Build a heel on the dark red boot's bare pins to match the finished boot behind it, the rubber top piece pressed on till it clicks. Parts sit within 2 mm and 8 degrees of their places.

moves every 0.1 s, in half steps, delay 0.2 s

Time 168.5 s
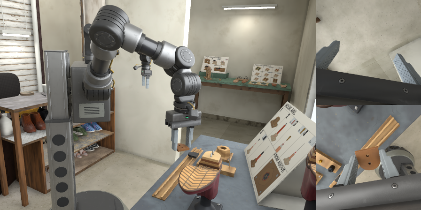C514 R525578431501600500407500462043e465485431 L479573681500600500470500595110e420489697

R553454426500580500500
R556476418500572500500
R556494416498558500500
R547516430498536500500
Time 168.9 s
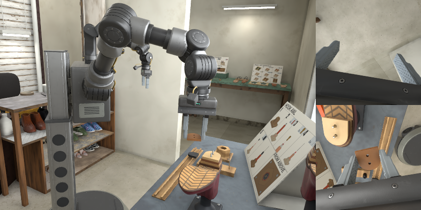C514 R533565419500600501402500517043e472484436 L479573681500600500470500595110e420489697

R532528453498516498500
R515524475
hold
R498500498500500500500
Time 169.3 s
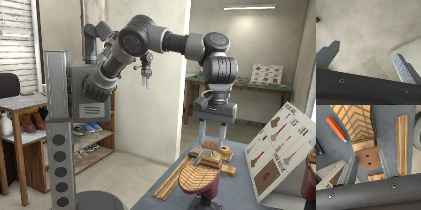C514 R543567405500600501410499545043e486491439 L479573681500600500470500595110e420489697

hold
hold
hold
R500502500
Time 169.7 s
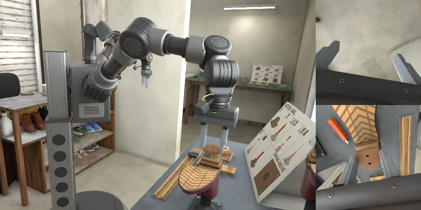C514 R543568404500600500411500545043e486492438 L478573681500600500470500595110e420489697

R500506502
R500510502
R500510502
R500510500
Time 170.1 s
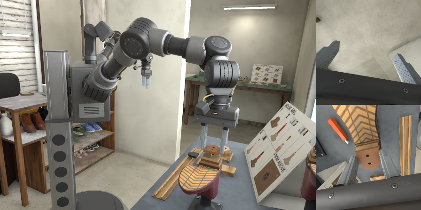C514 R543568404500600500411500545043e487492438 L479573681500600500470500595110e420489697

R500508500
R500510500
R500510500
R500508500498500500510
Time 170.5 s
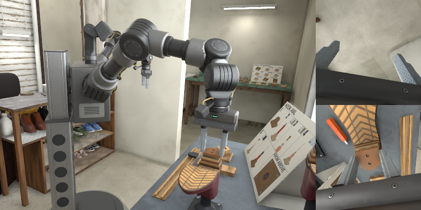C514 R543570404500600501411500545043e486493437 L479573681500600500470500595110e420489697

R500504500500500500509
R500500500500500500500
R500500500
hold
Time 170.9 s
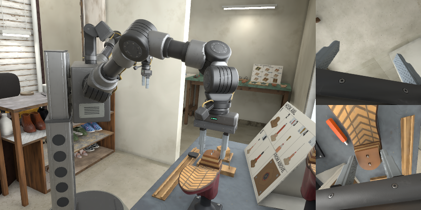C514 R543572404500600500411500545053e486494436 L479573681500600500470500595110e420489697

hold
R499474512
R499450528500498500500
R501448562500488500500
R502466594500476500497
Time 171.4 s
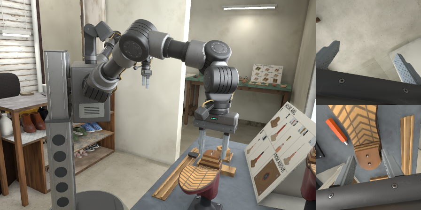C514 R543571405500600500411500545052e486493437 L479573681500600500470500595110e420489697

R501484612500458500500
R501496618500444500500
R503506618502436500500
R503514618502432500500
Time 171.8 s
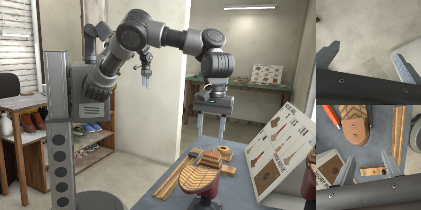C514 R544563421500600499405500530050e482485441 L479573681500600500470500595110e420489697

R503522616502430500500e507494514
R503530614500430500500e516502511
R503538610500432500500e528516505
R503546608502432500500e534516511
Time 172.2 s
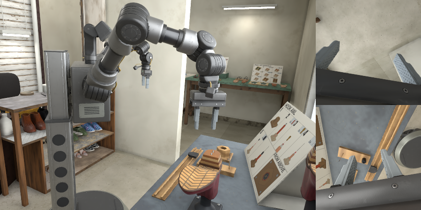C514 R544566444500600500401500485049e481481445 L479573681500600500470500595110e420489697

R502554602502432500500e539518518
R502562598502432500500e547526516
R502574590502436500500e555534516
R503586578502440500500e557536524
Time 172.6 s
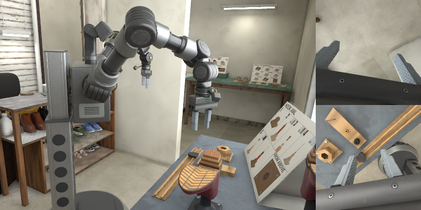C514 R545574466500600499419500442049e487483447 L479573681500600500470500595110e420489697

R501596566500454500500e561548521
R502598554500468500500e560560513
R500586536502484500500
R499570518
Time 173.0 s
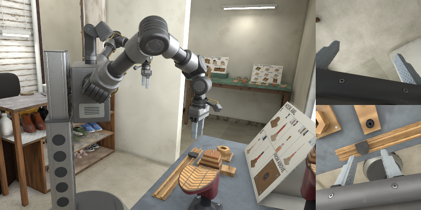C514 R546591482500600499449499414049e499491452 L479573681500600500470500595110e420489697

R500540508
R500516502
hold
hold
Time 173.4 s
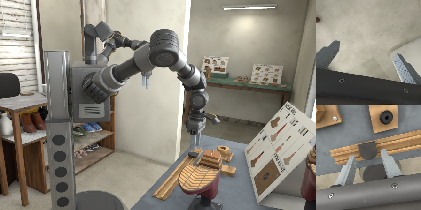C514 R546605487500600500455500411049e506499454 L479573681500600500470500595110e420489697

hold
R500520498
R500538498500502500500
R500546498
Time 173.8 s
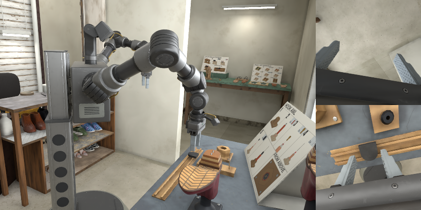C514 R546605487500600500455500411049e506499453 L479573681500600500470500595110e420489697

R502538500
R500522500
hold
R498500500
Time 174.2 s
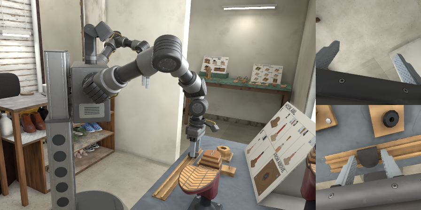C514 R546612487500600500454500411049e509504454 L479573681500600500470500595110e420489697

R500500500500500500479
hold
R500500500
hold
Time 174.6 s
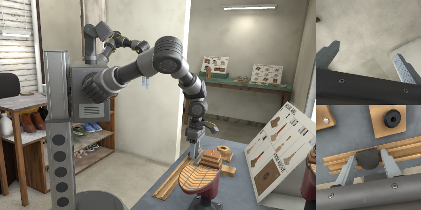C514 R546614487500600500454500411049e510504454 L479573681500600500470500595110e420489697

hold
hold
hold
hold
R500468498
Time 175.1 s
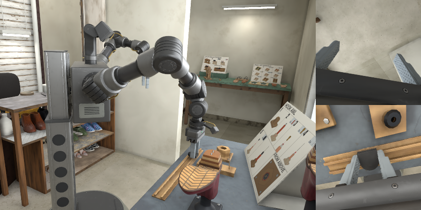C514 R546614487500600500454500411037e510504454 L479573681500600500470500595110e420489697

R500432492500502500500
R499402482500512498500
R497392470500524500500
R498388454500542500500
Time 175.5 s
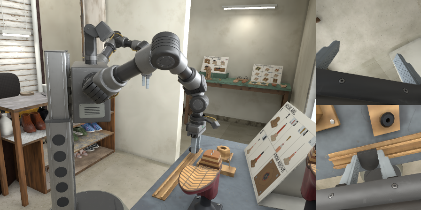C514 R546605486500600500453500412037e507501453 L479573681500600500470500595110e420489697

R499394440500554502500
R497404426498562502500
R498412414498566502500
R496426402498568502500
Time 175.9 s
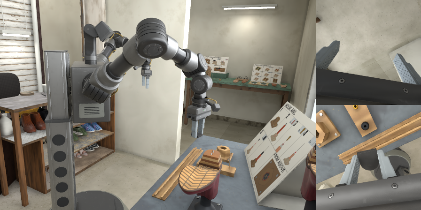C514 R545584476501600501429501429037e495491447 L479573681500600500470500595110e420489697

R497440396500568500500
R497452386500568500500e465490478
R497460382500568500500e473488487
R497470378498568502500e480486497
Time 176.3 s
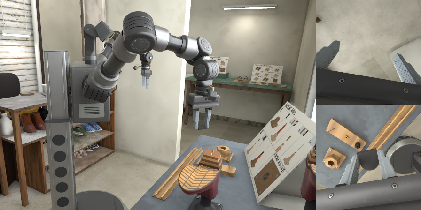C514 R545570457501600501405501468037e486488441 L479573681500600500470500595110e420489697

R497476376498568500500e492496496
R497486376498566500500e500500500
R497492374498562500500e510506500
R497500376498550500500e520514501
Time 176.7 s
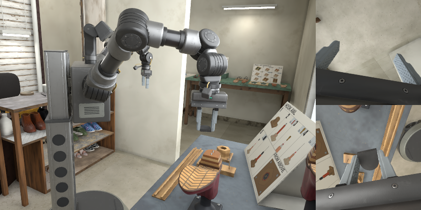C514 R544564434500600501401500513037e481486439 L479573681500600500470500595110e420489697

R499508382498536500500e528526497
R498520406498520500500e528532491
R499526432
R500522464
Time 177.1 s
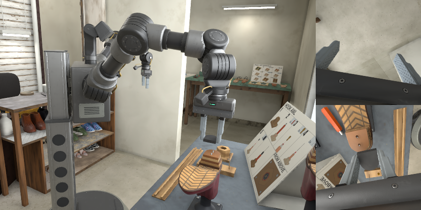C514 R543564410500600501410500543037e484489439 L479573681500600500470500595110e420489697

R499510486498500500500
hold
hold
hold
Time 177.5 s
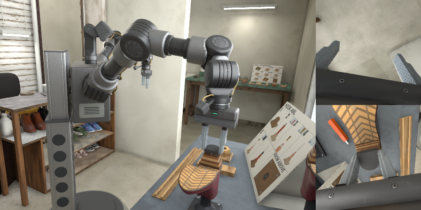C514 R543568404500600500411500545038e487493437 L479573681500600500470500595110e420489697

hold
R500502498
R500504500
R498506500
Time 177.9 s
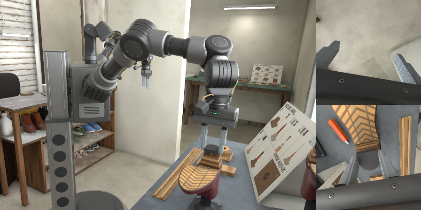C514 R543568404500600500411500545039e486493437 L479573681500600500470500595110e420489697

R500508500
R500508500
R500512500
R500514500
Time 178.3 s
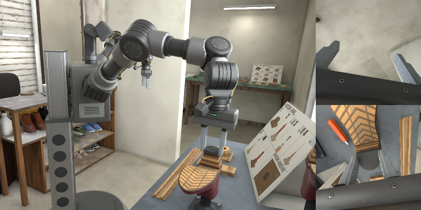C514 R543569404500600500411500545039e486494436 L479573681500600500470500595110e420489697

R500518500
R500522500
hold
hold
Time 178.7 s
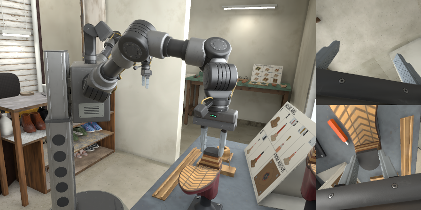C514 R543570404501600500411501545040e486494436 L478573681500600500470500596110e420489697

R498514500
R498506500
R500500500
R500496500
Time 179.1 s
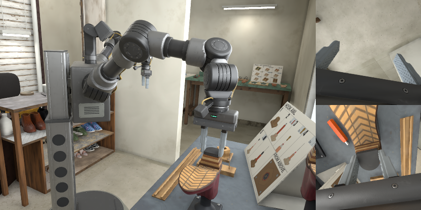C514 R543570404500600500411500545040e486494436 L478573681500600500470500595110e420489697

R500494500
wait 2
R500496500
R500498500500500500510
R500498500500500500508
hold
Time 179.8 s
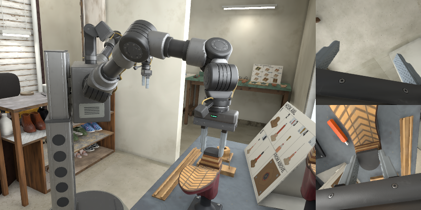C514 R543570404500600500411500545040e486494436 L479573681500600500470500595110e420489697

hold
hold
hold
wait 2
R498494500500500500540
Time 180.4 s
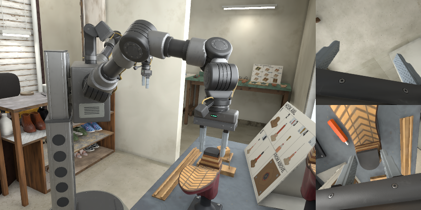C514 R543570404500600500411500545048e486494436 L479573681500600500470500595110e420489697

R496466502500500500540
R494430504500500500540
R486400507500500500540
R477392513500500500530
R469396517
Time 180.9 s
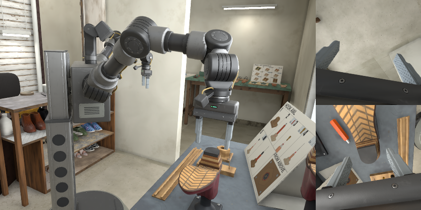C514 R542561404500600500411500545077e486491439 L479573681500600500470500595110e420489697

R469414517
R479448511
R492480504
hold
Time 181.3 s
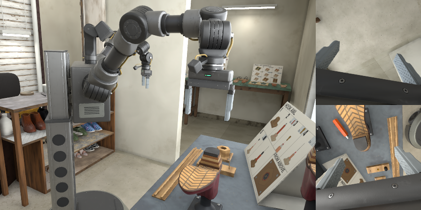C514 R536542407501600500411501545100e485481448 L478573681500600500470500595110e420489697

hold
hold
hold
hold
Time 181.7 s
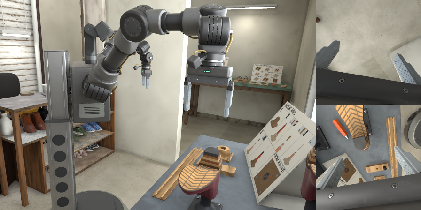C514 R536541407500600500411500545100e485480450 L479573681500600500470500595110e420489697

hold
hold
hold
hold
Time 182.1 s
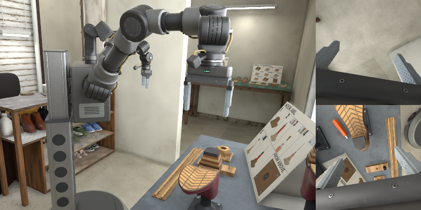C514 R536541407500600500411500545100e485480450 L479573681500600500470500595110e420489697

hold
hold
hold
hold
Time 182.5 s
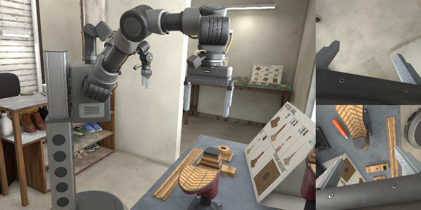C514 R536541407500600500411500545100e485480450 L479573681500600500470500595110e420489697

done
